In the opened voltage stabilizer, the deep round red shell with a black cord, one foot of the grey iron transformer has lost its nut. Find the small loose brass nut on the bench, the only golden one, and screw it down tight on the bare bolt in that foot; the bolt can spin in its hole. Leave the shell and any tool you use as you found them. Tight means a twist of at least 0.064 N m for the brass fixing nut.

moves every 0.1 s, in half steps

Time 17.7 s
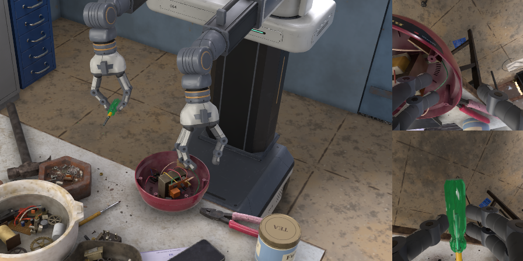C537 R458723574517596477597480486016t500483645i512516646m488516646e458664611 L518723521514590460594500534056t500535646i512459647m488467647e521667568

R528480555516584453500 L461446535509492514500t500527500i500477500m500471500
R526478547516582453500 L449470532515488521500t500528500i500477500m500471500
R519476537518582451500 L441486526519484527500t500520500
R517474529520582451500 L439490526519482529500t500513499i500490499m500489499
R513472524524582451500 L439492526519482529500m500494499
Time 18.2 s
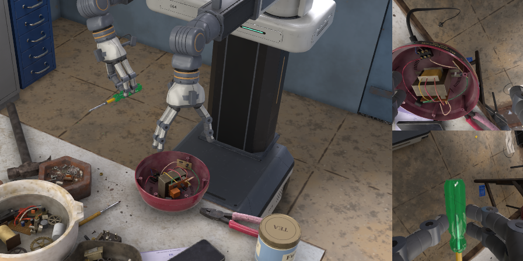C537 R464718585537588471549455425016t500483645i512516646m488516646e454663624 L505715529501596472589512544126t500572646i512427647m488430647e517658568

R511472518526580451500 L439494526519484527500t500504499
R507476514528578449500 L439494526517484529500t500502500
R507480516528576447500 L437500524517482527500
R507482518532572447500 L431516521515480517500
R507484518534570445500 L422534513512478506500
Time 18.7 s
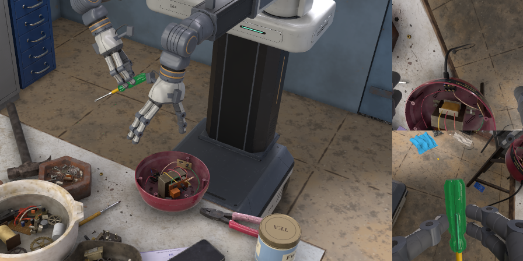C537 R466712589552576461472472408016t500483645i512516646m488516646e449665633 L488716535483597485577522560126t500576646i512426647m488426646e511658566

R505488516538568443500 L416548507508476498500
R505490518538566441500 L416554505506476494500
R505492518540564438500 L430548503506480494500
R503494518542562438500 L448536504504484496500
R503496518546558436500 L474516501
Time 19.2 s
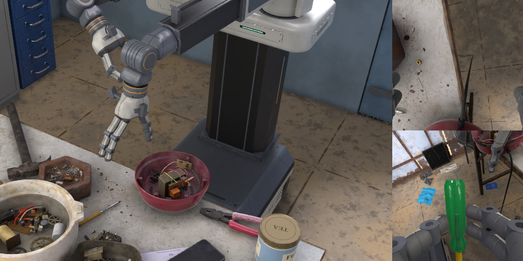C537 R467710592563561451426527439016t500483645i512516646m488516646e446670641 L470728536490599488565516574126t500575646i512426647m488426646e492667563

R503496518546554434500
R501500520546552434500
R499502520548550434500
R497502520548548432500 L502498502
R497504518547546430500
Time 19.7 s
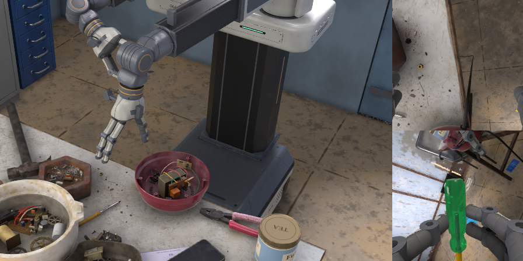C537 R467710596569543442443582493016t500483645i512516646m488516646e443679649 L468729536490599488564516575126t500575646i512426647m488426646e490668563

R495506518549544428500
R495506518549542426500
R493508520549538426500
R493510520549536424500
R491512520547534424500
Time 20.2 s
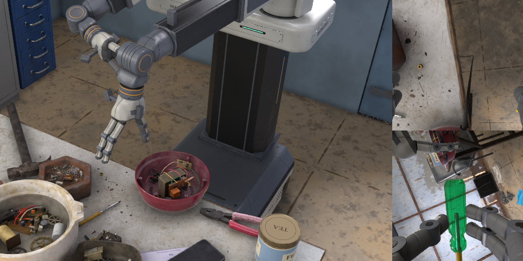C537 R465712601569525432509591542016t500483645i512516646m488516646e442689658 L468729536490599488564516575126t500575646i512426647m488426646e490668563

R491512520547532422500
R489514522545528420500
R487516523545526418500
R487518523545524418500
R487518523543522420500
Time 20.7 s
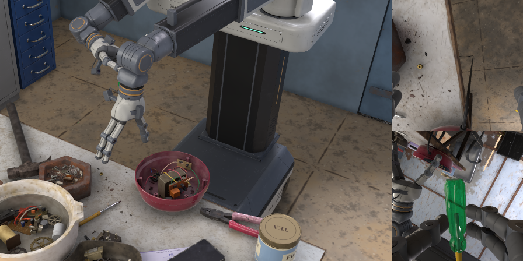C537 R462716606562508422570540559016t500483645i512516646m488516646e443700667 L468729536490599488564516575126t500575646i512426647m488426646e490668563

R489516518534518433500
R493512514524512449500
R496506508513506471500
hold
Rt500521491i500482492m500482492
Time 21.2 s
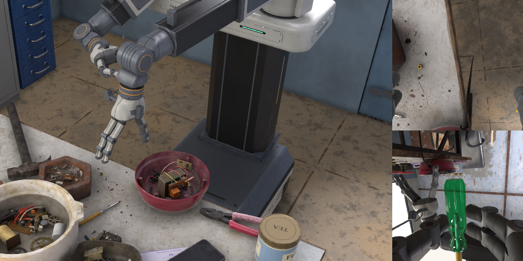C537 R460719608556500417583499556016t500483645i512516646m488516646e444706671 L468729536490599488564516575126t500575646i512426647m488426646e490668563

hold
hold
hold
hold
Rt500522490m500484494
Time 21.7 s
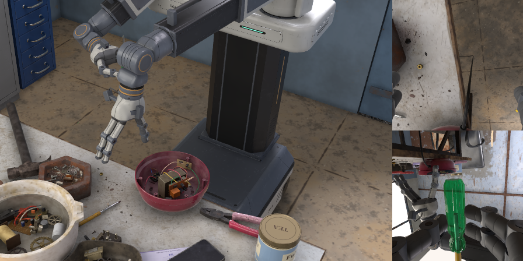C537 R460719608556500417583500556015t500482646i512515645m488514645e444706671 L468729536490599488564516575126t500575646i512426647m488426646e490668563

L504498500
hold
hold
hold
L502500502498500496500
L502506502494502490500
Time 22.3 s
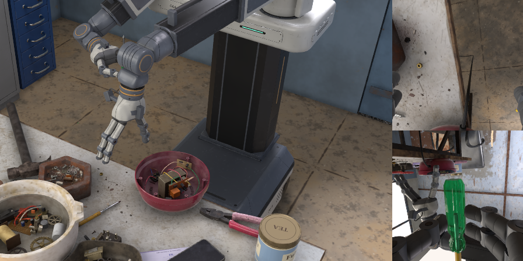C537 R460719608556500417583500556015t500482646i512515645m488515645e444706671 L469729536491599487564516575126t500575646i512426647m488426646e490668563

L502514502489504482500
L502518500487504478500
L504520500485504477500
L504520500485504477500
L504518500487504480500
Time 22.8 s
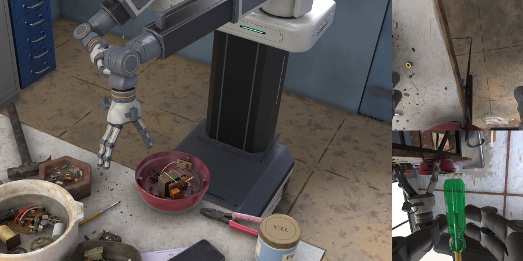C537 R460719608556500417583500556015t500482646i512515645m488515645e444706671 L470734535508597477569511571126t500575646i512426647m488426646e482673568

L502512500489502486500
L502504500494500492500
hold
Rt500523489i500484494
hold
hold
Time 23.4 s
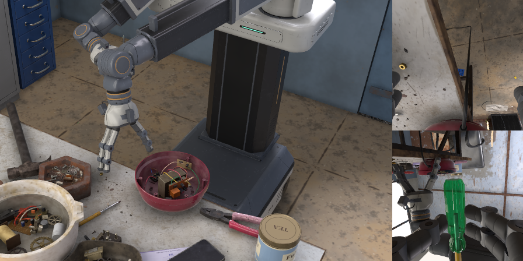C537 R460719608556500417583500556015t500482646i512515645m488515645e444706671 L470736535514595472571510570126t500575646i512426647m488426646e479676570

L502500502
L502504502
L502508502
L502510500
L502510500
